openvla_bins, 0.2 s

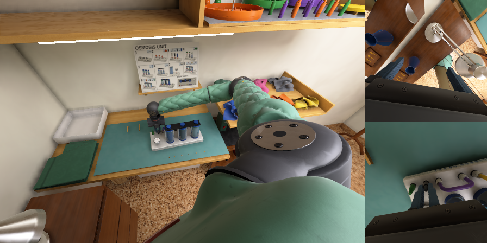R -177 64 990, -1 68 73, 97 -17 17, 12. L -642 305 154, 0 69 73, 73 -49 47, 110. Base. Head -43 46. Camera 839, 0 -69 -73

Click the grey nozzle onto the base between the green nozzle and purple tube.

128 128 127 128 128 128 42 128 128 128 128 128 128 255 128 128 128 128 128
